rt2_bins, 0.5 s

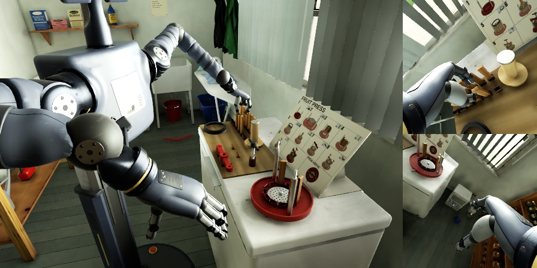R 430 -310 326, 0 0 -100, 87 50 0, 96, tips 15 -12 123, 21 106 124, 4 106 125, -13 107 122, -28 104 102. L 330 633 154, 0 0 -100, -86 -52 0, 24, tips 15 -27 125, 24 -66 125, 6 -66 126, -10 -41 66, -22 -39 60. Base. Camera 579 -576 667, -33 82 -46, 93 35 -5

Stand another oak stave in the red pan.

0 128 128 128 128 128 128 0 128 128 128 128 128 128 128 128 128 128 128 128 128 128 128 127 130 121 128 129 130 195 128 125 128 128 129 128 128 130 128 128 128 128 128 128 128 128 128 128
